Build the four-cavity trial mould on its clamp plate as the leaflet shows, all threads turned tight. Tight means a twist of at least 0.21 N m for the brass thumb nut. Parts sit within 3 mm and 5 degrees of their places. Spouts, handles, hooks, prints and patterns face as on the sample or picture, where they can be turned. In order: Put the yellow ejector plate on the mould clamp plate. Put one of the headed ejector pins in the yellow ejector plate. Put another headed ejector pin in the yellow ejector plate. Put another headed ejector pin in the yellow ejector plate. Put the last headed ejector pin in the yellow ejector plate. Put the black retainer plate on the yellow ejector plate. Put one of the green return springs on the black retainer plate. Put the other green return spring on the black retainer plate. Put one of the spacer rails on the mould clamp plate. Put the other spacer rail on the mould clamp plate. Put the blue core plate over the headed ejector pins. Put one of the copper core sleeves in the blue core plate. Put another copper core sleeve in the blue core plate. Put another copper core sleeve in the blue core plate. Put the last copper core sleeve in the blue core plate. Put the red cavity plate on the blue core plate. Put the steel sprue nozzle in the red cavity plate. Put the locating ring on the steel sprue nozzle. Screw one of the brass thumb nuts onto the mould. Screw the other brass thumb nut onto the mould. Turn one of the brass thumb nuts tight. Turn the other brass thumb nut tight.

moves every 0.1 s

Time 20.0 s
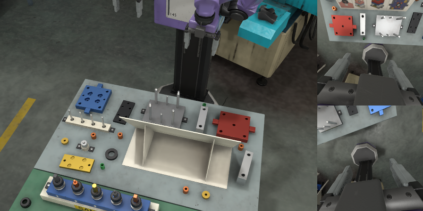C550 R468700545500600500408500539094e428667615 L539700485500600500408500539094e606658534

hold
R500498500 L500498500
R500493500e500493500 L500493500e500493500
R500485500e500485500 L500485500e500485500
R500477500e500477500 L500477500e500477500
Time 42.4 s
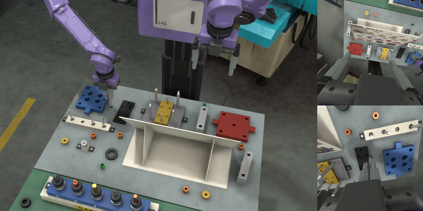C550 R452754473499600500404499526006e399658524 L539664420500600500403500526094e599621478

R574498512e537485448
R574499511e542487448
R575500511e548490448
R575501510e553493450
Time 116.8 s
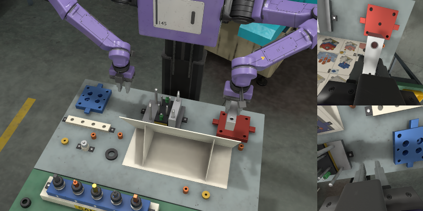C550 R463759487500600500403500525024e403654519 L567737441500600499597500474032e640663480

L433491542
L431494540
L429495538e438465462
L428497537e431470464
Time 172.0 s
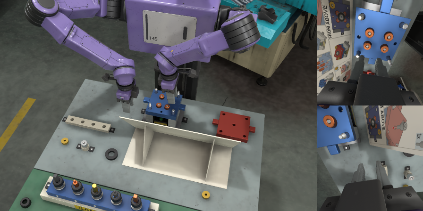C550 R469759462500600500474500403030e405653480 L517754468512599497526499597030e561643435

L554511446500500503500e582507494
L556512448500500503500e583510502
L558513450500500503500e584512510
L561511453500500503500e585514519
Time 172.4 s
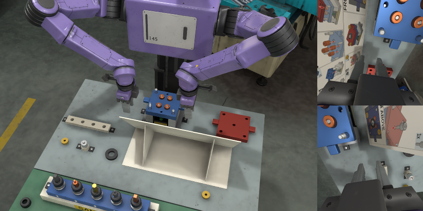C550 R469759462500600500474500403030e405653480 L534757451508600498526500597030e587645434

L564510457500500503500e586516529
L568506463500500504500e588517542
L571504470501500504500e587521555
L569500479501500504500e581524565
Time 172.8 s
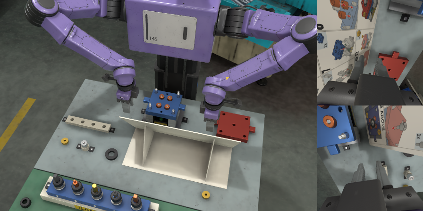C550 R469759462500600500474500403030e405653479 L554760438504600499526500597030e616650445

L562499488501500503500e567525566
L547498495501501502500e546516554
L532498498501501501500e524505536
L518499499e509497518
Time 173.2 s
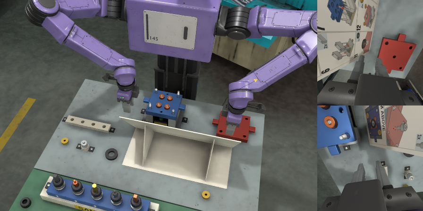C550 R469759462500600500474500403030e405653479 L571759435499600500526500597030e634657463

L509499499500500500500
hold
hold
hold
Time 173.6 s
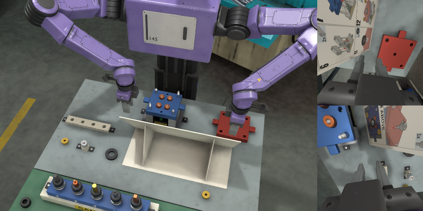C550 R469759462500600500474500403030e405653480 L573759435499600500526500596030e635656465

hold
B496500501
B483500504
B467500508
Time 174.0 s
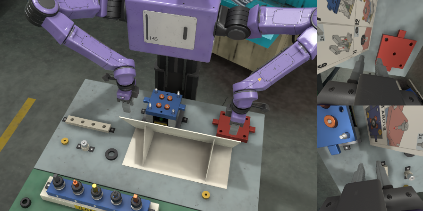C550 R469759463500600500475500403030e405653481 L573759435499600500526500597030e635655468

B454500511
B449499512
B452499511
B464500508
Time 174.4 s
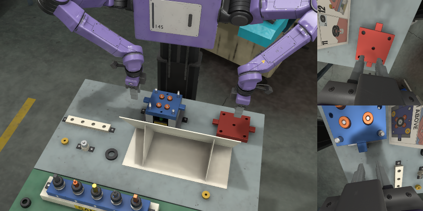C550 R476759480500600500478500403030e411653496 L581759456499600500523500597030e642655491

B481500502
hold
hold
hold
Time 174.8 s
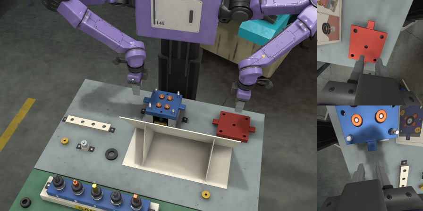C550 R477759486500600500478500402030e413653501 L582759462499600500522500597030e643655496

hold
hold
hold
hold
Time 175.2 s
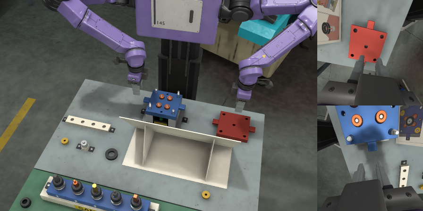C550 R478759486500600500478500402030e413653501 L583759463499600500522500597030e643655496

hold
R505498498500500499510 L504502498500500500510
R513496497 L509504497e497493499
R526493494499500498500 L519509494500501500500e492486497
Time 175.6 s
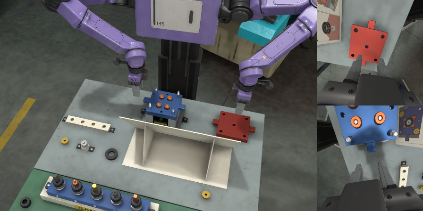C550 R479759486501600500478500402040e413653500 L583759462499600500522500598040e643655496

R539491489499501496500 L528516489500502500500e489481494
R553490484499501495500 L538524483500502500500e486481490
R563489479499501494500 L544529480500503500500e485486485
R570491477499501493500 L541532482e492499485
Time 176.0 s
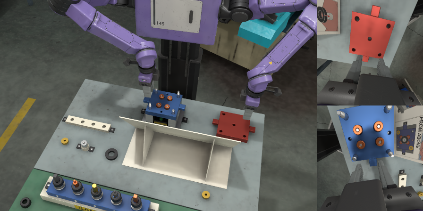C550 R493756481505600499477500403040e423652493 L593766458499600500524500597040e639650493

R573494475498501492500 L533533486
R574499475498501492500e548516473 L521529492
R574504476498501492500 L511523496
R573510479498501492500 L504514498
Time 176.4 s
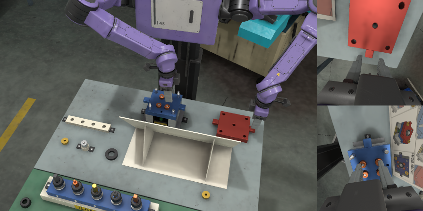C550 R512755474511599497476500403040e438656484 L601775454499600501526500597040e639654490

R573514483498501492500e552527481
R573519487498501491500 L500502500
R572522489498501491500
R571527491497501491500e553535492
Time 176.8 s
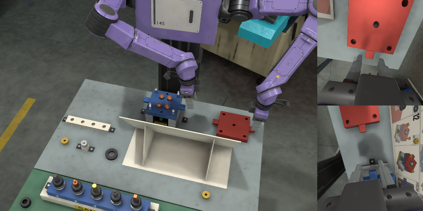C550 R538760468520598495475501403040e455664478 L602777454499600500526500597040e639655489

R569530492497501492500e552536497 L500500500500501500500
R560534494497501493500e545538500
R548535495498500493500e535542502 Le500502500
R531531496e520539503
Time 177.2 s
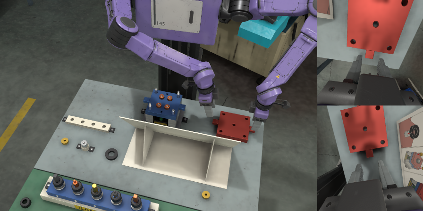C550 R558770466527596493474500403040e470676477 L602777454499600500526500596040e639656489

R516525497499500496500e508532502 L499499501
R506516498e503521501
R501509499e500510501
Re499504500
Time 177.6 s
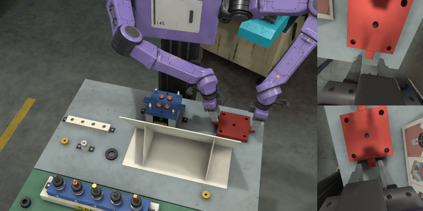C550 R562776465530595493475501403040e472684478 L602777454499600500526500596040e640656489

L500500500
hold
hold
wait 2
R500499500 L499499500
